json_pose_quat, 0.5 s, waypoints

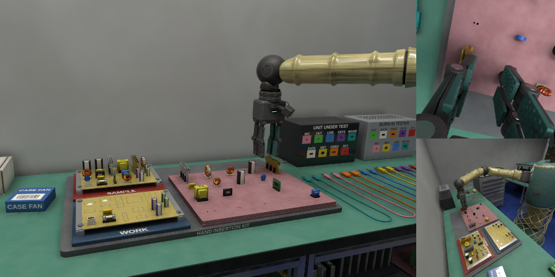R 844 -449 99, 0 1 -100, 24 97 1, 34. Camera 144 251 359, 80 -56 -23, -57 -82 3
{"arm": {"position": [0.844, -0.449, 0.099], "rotation": [0.000, -0.123, -0.992, -0.004], "gripper": 0.034}}

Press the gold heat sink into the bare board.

{"arm": {"position": [0.847, -0.484, 0.090], "rotation": [0.000, -0.123, -0.992, -0.001]}}
